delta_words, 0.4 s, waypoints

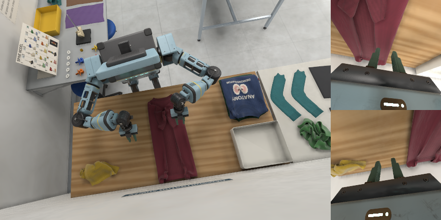R -319 1119 175, 6 88 -48, 99 1 15, 30. L 7 1118 288, 6 90 -43, 99 0 14, 32. Base. Camera 1270, -8 94 32, 100 9 0

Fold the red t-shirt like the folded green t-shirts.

R right 1 up 1 away 2 tipaway 0 L right 1 up 1 away 2 tipaway 0 B441553476
